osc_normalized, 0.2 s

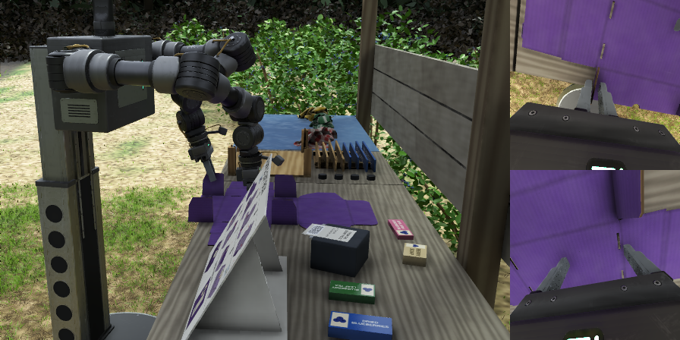R 552 -104 43, 10 1 -100, 15 -99 1, 100. L 372 67 67, 33 4 -94, 15 -99 0, 13. Base. Camera 862 -1569 562, -20 94 -27, 98 21 1

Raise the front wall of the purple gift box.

[0.053, 0.027, -0.126, 0.000, 0.000, 0.000, -0.82, 0.004, 0.003, 0.009, 0.000, 0.000, 0.000, 0.76, 0.000, 0.000, 0.000]
